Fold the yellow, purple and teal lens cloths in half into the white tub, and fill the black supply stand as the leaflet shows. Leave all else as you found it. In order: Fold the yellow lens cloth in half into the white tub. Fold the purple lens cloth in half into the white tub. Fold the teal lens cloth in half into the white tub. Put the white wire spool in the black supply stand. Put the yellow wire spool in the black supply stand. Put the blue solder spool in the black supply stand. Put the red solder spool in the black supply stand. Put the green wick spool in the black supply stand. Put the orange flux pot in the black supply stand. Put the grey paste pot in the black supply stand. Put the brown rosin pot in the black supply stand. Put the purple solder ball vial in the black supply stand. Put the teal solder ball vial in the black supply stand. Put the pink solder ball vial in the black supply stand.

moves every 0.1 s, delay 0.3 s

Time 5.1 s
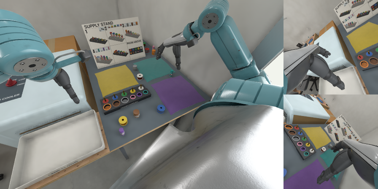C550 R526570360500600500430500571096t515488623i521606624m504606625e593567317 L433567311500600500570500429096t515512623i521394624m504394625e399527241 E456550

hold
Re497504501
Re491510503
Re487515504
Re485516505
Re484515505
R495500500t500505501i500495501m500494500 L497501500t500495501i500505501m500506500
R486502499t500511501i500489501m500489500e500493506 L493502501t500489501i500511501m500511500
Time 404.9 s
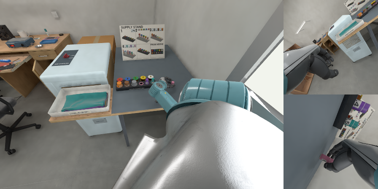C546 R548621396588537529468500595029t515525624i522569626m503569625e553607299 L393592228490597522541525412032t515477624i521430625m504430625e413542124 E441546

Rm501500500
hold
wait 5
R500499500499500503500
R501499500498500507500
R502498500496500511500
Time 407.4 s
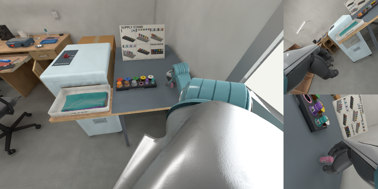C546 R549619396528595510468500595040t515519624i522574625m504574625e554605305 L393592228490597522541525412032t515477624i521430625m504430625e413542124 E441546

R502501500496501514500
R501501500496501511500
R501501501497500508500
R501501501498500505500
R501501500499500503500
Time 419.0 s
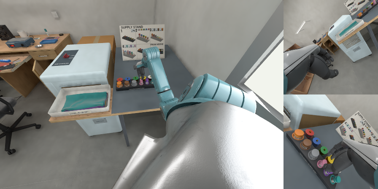C546 R495606399500600500464500593034t515522624i521572625m504572625e530600325 L393593228490597522541525412032t515477624i521430625m504430625e413542124 E441546

R530481499507502502500t500485500i500514500m500514500
R532484498507502503500
R532486498506502502500
R533487498506502502500
R533488497506503502500
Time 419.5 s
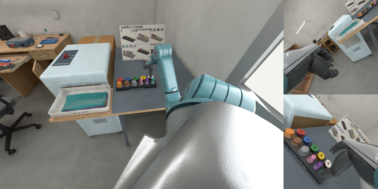C546 R508596399496599512467487594081t515499624i521595625m504595625e537601322 L393593228490597523541525412032t515477624i521430625m504430625e413542124 E441546

R534490497505503501500
R534492497505503501500
R533494496505503501500
R530496496504503501500
R526497497503503501500
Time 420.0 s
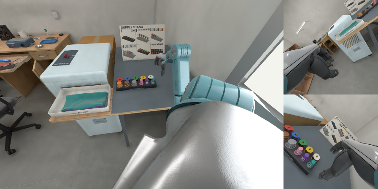C546 R528590398493597524473475593083t515498624i521596625m504596625e543602318 L393593228490597523541525412032t515477624i521430625m504430625e413542124 E441546

R520498498502502501500
R514500498502501500500
R508500499
hold
R500500500
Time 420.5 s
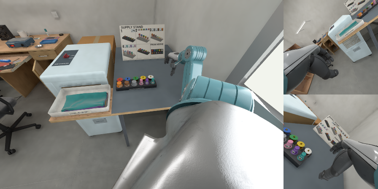C546 R539589396493595529477470593083t515498624i521596625m504596625e547603314 L393592228490597522541525412032t515477624i521430625m504430625e413542124 E441546

hold
hold
hold
hold
hold
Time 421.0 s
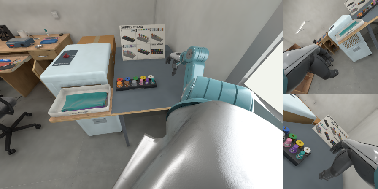C546 R539589396493595529477470593083t515498624i521596625m504596625e547604314 L393593228490597522541525412032t515477624i521430625m504430625e413542124 E441546

hold
hold
hold
hold
hold
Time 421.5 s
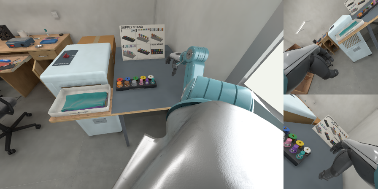C546 R539589396493595529477470593083t515498624i521596625m504596625e547604314 L393593228490597522541525412032t515477624i521430625m504430625e413542124 E441546

done
